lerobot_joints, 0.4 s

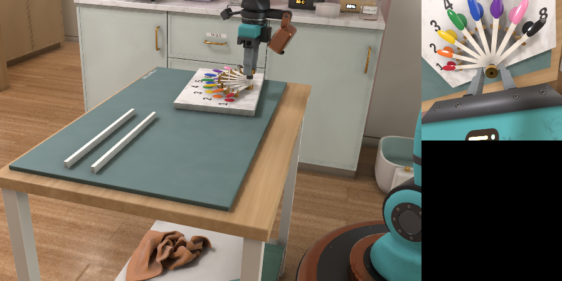R joints 32 -3 119 0 63 152, 513 -278 804, 0 0 -100, -7 -100 0, 34. Camera 254 881 1138, 27 -87 -42, -95 -31 4
{"j1.pos": 31.7, "j2.pos": -2.6, "j3.pos": 119.3, "j4.pos": 0.3, "j5.pos": 63.2, "j6.pos": 152.2, "grip.pos": 31}

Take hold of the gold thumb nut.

{"j1.pos": 31.7, "j2.pos": -2.7, "j3.pos": 119.4, "j4.pos": 0.0, "j5.pos": 62.9, "j6.pos": 97.0, "grip.pos": 31}
